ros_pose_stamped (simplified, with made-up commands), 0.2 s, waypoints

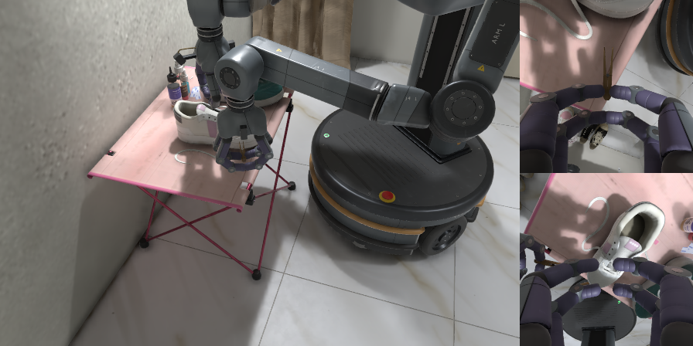R 588 -111 567, -1 0 -100, -5 -100 0, 19, tips 22 -19 156, 22 19 156, -22 19 156, -22 -19 156. L 600 69 486, 0 0 -100, -95 32 -1, 6, tips 22 13 155, 22 -12 156, -22 -6 154, -22 7 154. Camera 893 789 1196, -31 -66 -69, -90 44 -2
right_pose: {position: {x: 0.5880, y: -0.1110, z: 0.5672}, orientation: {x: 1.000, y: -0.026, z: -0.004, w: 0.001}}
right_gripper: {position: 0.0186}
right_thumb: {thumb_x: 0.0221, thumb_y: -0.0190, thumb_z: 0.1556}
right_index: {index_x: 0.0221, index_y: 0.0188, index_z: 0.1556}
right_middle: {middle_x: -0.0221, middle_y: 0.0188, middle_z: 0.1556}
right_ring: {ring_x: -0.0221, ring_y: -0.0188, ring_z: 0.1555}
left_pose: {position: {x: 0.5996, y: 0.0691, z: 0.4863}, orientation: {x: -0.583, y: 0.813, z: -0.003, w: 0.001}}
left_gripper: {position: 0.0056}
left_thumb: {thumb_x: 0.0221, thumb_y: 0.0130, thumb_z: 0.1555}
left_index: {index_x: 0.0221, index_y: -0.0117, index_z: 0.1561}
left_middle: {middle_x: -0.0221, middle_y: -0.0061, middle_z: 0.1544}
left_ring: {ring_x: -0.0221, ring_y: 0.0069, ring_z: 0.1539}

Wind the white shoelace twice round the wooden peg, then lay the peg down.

right_pose: {position: {x: 0.6155, y: -0.0957, z: 0.5620}, orientation: {x: 0.995, y: -0.096, z: 0.000, w: 0.001}}
right_gripper: {position: 0.0185}
right_thumb: {thumb_x: 0.0221, thumb_y: -0.0192, thumb_z: 0.1555}
right_index: {index_x: 0.0221, index_y: 0.0191, index_z: 0.1557}
right_middle: {middle_x: -0.0221, middle_y: 0.0191, middle_z: 0.1557}
right_ring: {ring_x: -0.0221, ring_y: -0.0191, ring_z: 0.1557}
left_pose: {position: {x: 0.6018, y: 0.0829, z: 0.5121}, orientation: {x: -0.651, y: 0.759, z: 0.000, w: -0.003}}
left_gripper: {position: 0.0000}
left_thumb: {thumb_x: 0.0221, thumb_y: -0.0010, thumb_z: 0.1458}
left_index: {index_x: 0.0221, index_y: 0.0123, index_z: 0.1398}
left_middle: {middle_x: -0.0221, middle_y: 0.0136, middle_z: 0.1414}
left_ring: {ring_x: -0.0221, ring_y: -0.0122, ring_z: 0.1405}
